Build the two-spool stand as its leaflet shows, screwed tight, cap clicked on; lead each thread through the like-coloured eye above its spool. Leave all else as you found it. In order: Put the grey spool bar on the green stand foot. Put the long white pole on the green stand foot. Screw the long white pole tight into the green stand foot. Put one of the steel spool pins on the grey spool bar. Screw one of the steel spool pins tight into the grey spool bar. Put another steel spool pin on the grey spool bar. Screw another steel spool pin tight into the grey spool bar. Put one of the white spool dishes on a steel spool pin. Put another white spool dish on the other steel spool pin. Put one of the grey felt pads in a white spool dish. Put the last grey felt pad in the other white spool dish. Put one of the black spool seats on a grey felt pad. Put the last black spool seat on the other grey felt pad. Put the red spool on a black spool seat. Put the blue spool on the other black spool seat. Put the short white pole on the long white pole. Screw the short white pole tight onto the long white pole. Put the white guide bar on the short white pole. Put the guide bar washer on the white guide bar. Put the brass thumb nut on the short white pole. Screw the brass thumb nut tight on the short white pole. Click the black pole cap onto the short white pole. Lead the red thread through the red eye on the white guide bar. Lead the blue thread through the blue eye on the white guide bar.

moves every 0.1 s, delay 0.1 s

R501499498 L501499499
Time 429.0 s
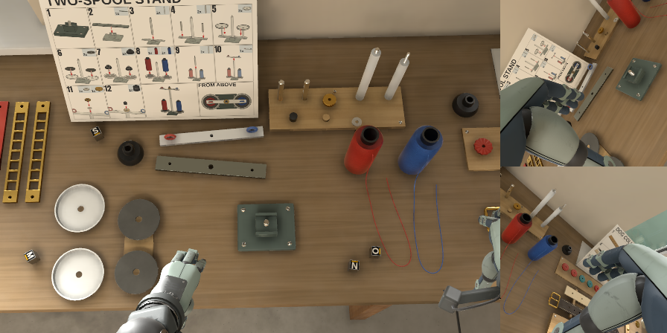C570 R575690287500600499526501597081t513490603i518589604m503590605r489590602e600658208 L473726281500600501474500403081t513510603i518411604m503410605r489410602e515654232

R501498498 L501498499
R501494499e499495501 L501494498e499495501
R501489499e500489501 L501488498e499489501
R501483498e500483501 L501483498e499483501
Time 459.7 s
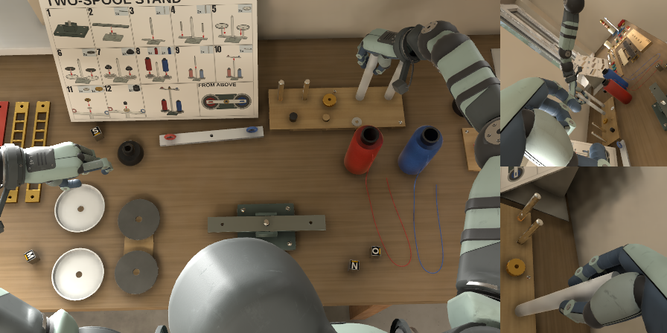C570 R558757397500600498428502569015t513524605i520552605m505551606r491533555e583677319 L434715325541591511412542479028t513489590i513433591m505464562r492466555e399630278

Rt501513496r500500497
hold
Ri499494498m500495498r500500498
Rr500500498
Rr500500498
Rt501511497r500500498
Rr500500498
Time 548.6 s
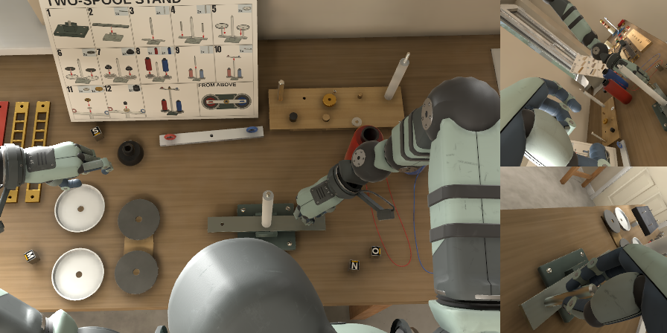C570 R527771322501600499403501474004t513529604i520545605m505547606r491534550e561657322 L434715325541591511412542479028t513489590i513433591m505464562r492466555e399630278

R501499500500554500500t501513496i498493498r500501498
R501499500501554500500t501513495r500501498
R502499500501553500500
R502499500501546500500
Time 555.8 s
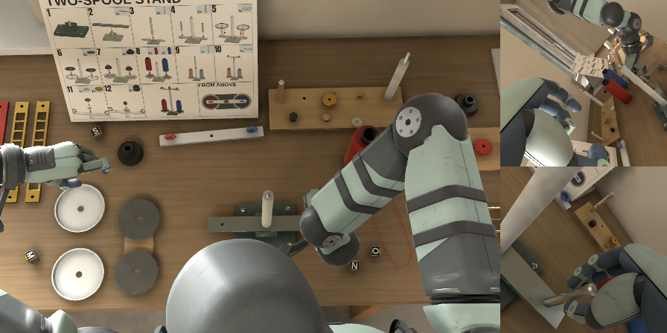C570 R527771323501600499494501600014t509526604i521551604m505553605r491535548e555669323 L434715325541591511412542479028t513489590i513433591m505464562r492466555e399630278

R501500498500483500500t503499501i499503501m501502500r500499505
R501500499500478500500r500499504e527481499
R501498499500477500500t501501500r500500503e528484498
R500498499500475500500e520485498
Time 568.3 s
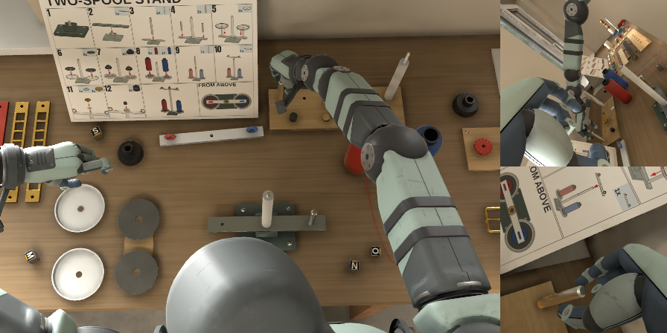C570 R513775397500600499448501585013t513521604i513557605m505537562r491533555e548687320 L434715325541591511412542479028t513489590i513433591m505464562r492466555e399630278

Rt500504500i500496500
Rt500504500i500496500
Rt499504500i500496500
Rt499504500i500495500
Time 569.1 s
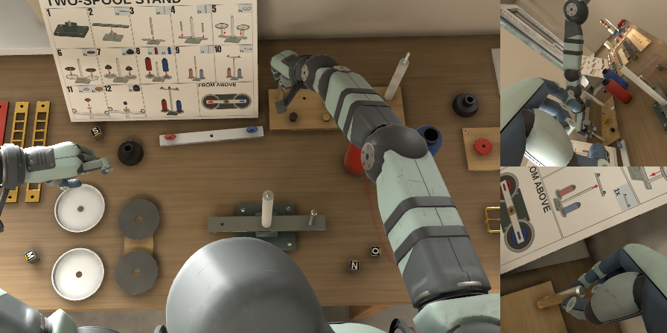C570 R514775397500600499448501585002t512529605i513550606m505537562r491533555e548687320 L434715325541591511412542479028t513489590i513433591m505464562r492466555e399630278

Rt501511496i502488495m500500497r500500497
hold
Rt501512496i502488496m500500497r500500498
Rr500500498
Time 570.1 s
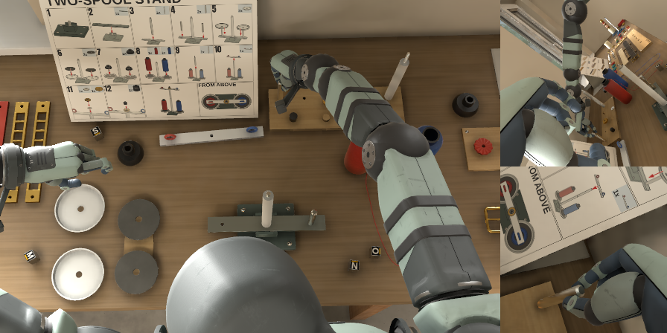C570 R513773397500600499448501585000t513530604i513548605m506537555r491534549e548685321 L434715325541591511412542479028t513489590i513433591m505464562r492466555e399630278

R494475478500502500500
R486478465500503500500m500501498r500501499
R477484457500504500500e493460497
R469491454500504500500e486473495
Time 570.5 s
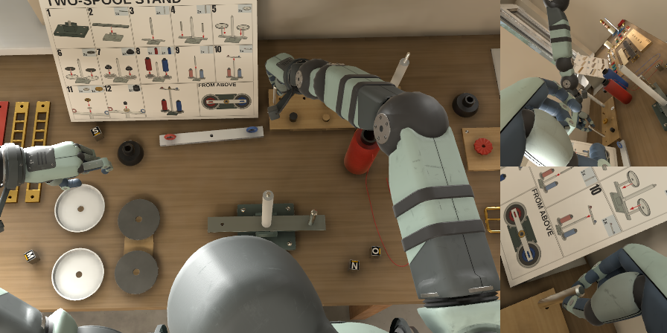C570 R508763384500600499452501588001t512530604i513548605m506538553r491536547e548663322 L434715325541591511412542479028t513489590i513433591m505464562r492466555e399630278

R464497456500503500500e479485494
R461500459499502500500e473493493
R460501460499502500500e478499494
R462500458500503499500e487506497
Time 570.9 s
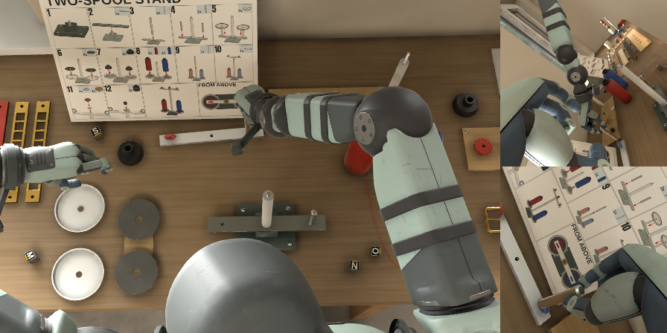C570 R494763369500600499455501589001t512530604i513548605m506538553r491536547e541658320 L434715325541591511412542479028t513489590i513433591m505464562r492466555e399630278

R467499455500503499500e493510499
R475497452500503500500e492509499
R485496447500503500500e494506499
R495495444500503500500e496506500
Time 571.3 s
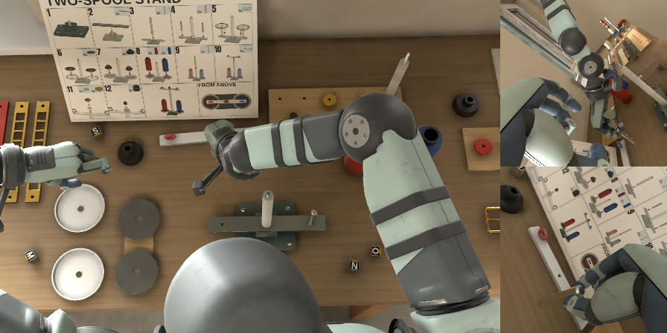C570 R481762350501600499459501591001t512530604i513548605m506538553r491536547e536660319 L434715325541591511412542479028t513489590i513433591m505464562r492466555e399630278

R504494444500503500500e496503499
R509495449500503500500e498508500
R509498458e496511500
R507505471e496514500
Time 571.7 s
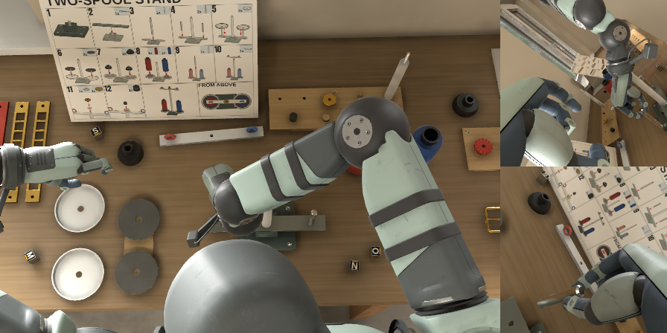C570 R482760328500600500463500593001t512530604i513548605m506538553r491536547e535662319 L434715325541591511412542479028t513489590i513433591m505464562r492466555e399630278

R504512486500501500500e500520501
R502512496e505521503
R501506499
R501501499
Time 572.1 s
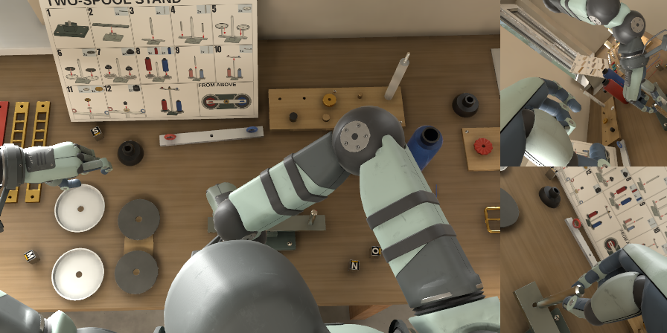C570 R483764323500600499464501593001t512530604i513548605m506538553r491536547e536670319 L434715325541591511412542479028t513489590i513433591m505464562r492466555e399630278

hold
hold
hold
hold
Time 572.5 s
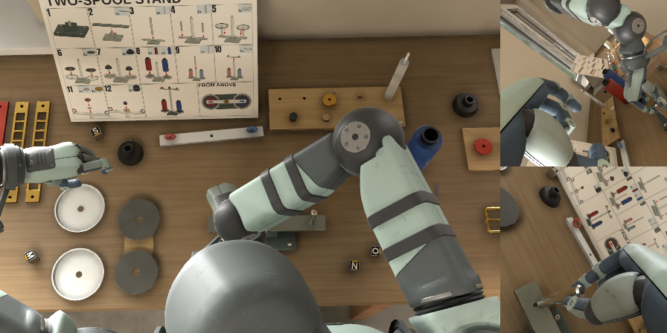C570 R483764322500600500463501593001t512530604i513548605m506538553r491536547e536670319 L434715325541591511412542479028t513489590i513433591m505464562r492466555e399630278

R501499500
hold
hold
hold
R500500499
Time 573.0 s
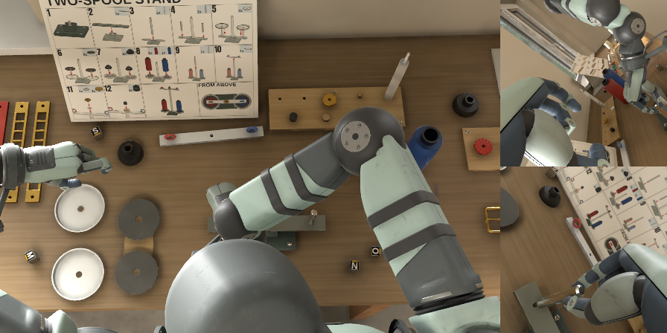C570 R483764323500600500463501593001t512530604i513548605m506538553r491536547e536670319 L434715325541591511412542479028t513489590i513433591m505464562r492466555e399630278

R500500498
hold
R500500498
R500501499
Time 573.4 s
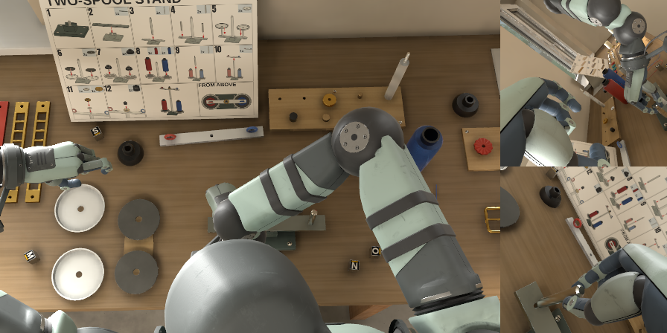C570 R483765322500600500463501593001t512530604i513548605m506538553r491536547e535671319 L434715325541591511412542479028t513489590i513433591m505464562r492466555e399630278

R501502499
R501502499
R501502498
hold
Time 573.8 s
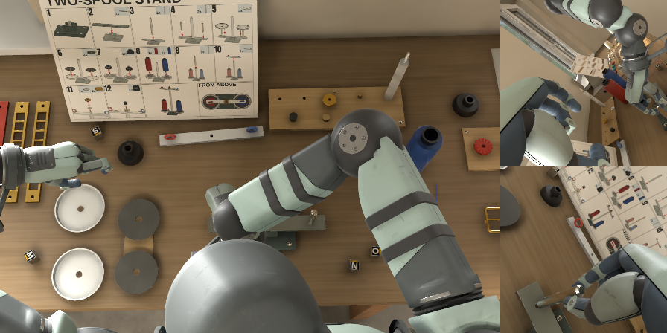C570 R482766322500600500463501593001t512530604i513548605m506538553r491536547e535671319 L434715325541591511412542479028t513489590i513433591m505464562r492466555e399630278

R501501499
R501502499
R501502499
R502501500
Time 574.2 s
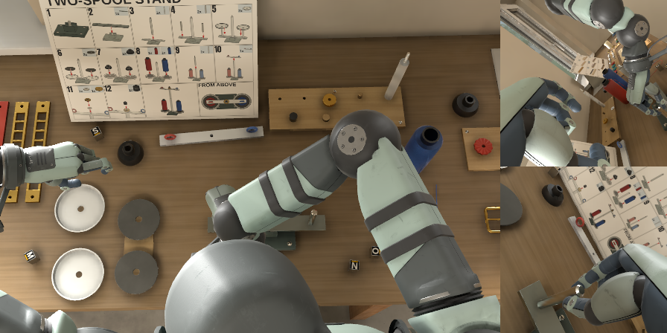C570 R482767322500600499463501593001t512530604i513548605m506538553r491536547e535672319 L434715325541591511412542479028t513489590i513433591m505464562r492466555e399630278

R501499499
Rt503513495i502489496
hold
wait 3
Rt502513496i502488496
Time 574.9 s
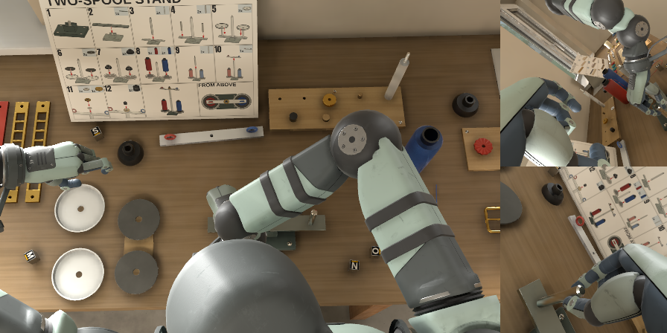C570 R483767322500600500463501593001t512530604i514549605m506538553r491536547e535672319 L434715325541591511412542479028t513489590i513433591m505464562r492466555e399630278

Rt501503499i501497499m500500501r500500501
Rt500495500i500505500m500500502r500499502
R500499499t498496500i502504500m500500503
Rt495498500i505502500r500499502
Rt492502500i508498500m500500502r500500502
Rt491505500i508496500
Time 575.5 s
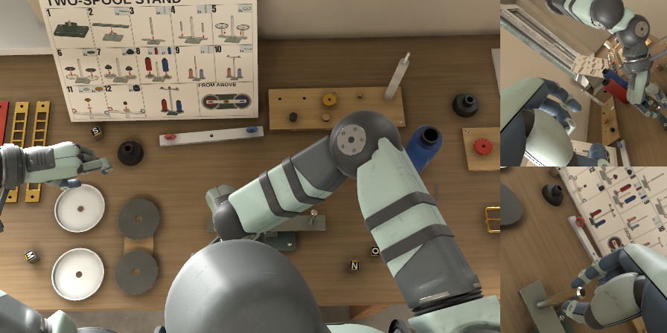C570 R482767322500600500463501593006t508526604i518552605m506538556r491535550e535672319 L434715325541591511412542479028t513489590i513433591m505464562r492466555e399630278

Rt495506500i505495500
Rt502508499i499493498m500500501r500500501
Rt508511498i495489497
Rt510511498i494488496
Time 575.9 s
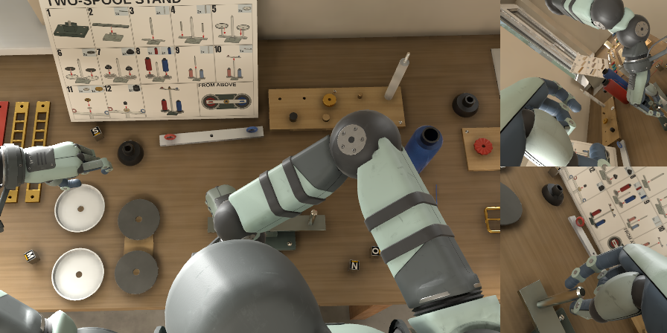C570 R483767322500600500463501593000t505533604i521546605m506538557r491535551e535672319 L434715325541591511412542479028t513489590i513433591m505464562r492466555e399630278

Rt510507499i496492498m500500501r500500501
hold
Rt511508498
Rt510509497i497491496
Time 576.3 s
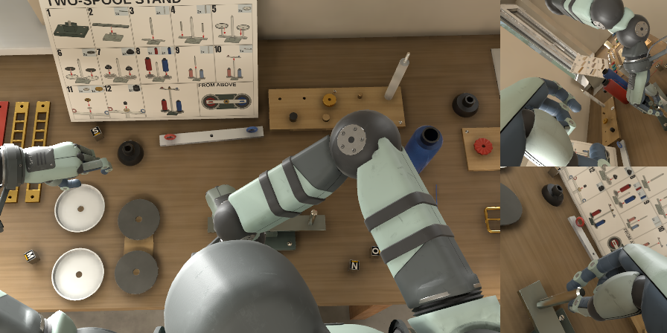C570 R483767322500600500463500593000t506532605i519546606m506538558r491535552e535672319 L434715325541591511412542479028t513489590i513433591m505464562r492466555e399630278

Rt510510496i497490495
hold
Rt508511495i499489495
hold
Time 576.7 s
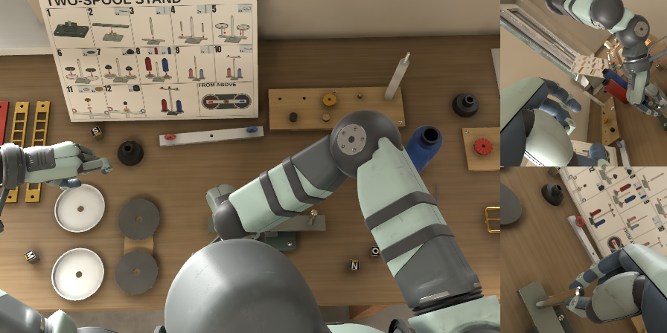C570 R483767322500600500463501593000t510531605i516547605m506538558r491535552e535672319 L434715325541591511412542479028t513489590i513433591m505464562r492466555e399630278

hold
Rt502498500i499502500
Rt502496500i499505500
Rt501496500
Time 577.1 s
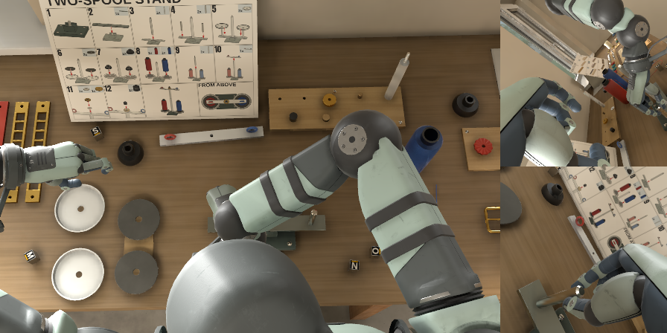C570 R483767322500600500463501593004t512528604i513550605m506538558r491535552e535672319 L434715325541591511412542479028t513489590i513433591m505464562r492466555e399630278

Rt497498500i503503500
Rt492501500i507499500
Rt490504500i510496500
Rt492506500i507495500
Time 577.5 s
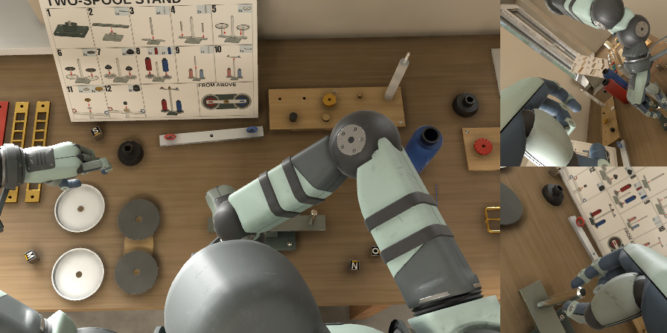C570 R482767322500600500463501593006t508526604i518552605m506538558r491535552e535672319 L434715325541591511412542479028t513489590i513433591m505464562r492466555e399630278

Rt499507499i502493499
Rt506510499i497490498
Rt510512498i494488496
Rt510507499i495492497
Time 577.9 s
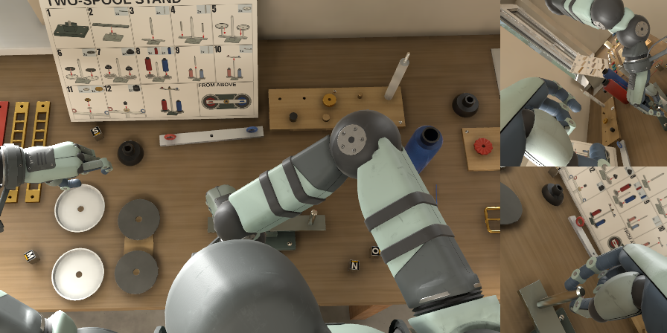C570 R483767322500600500463501593000t505533604i522545605m506538558r491535552e535672319 L434715325541591511412542479028t513489590i513433591m505464562r492466555e399630278

Rt510507499
Rt510507498
Rt510509497
Rt510510496i497491496
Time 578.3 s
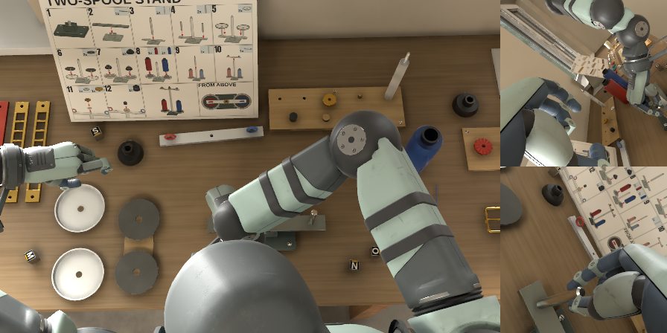C570 R483767322500600500463501593000t507532605i519546606m506538558r491535552e535672319 L434715325541591511412542479028t513489590i513433591m505464562r492466555e399630278

Ri497490495
Rt509511495
Rt508513495
hold
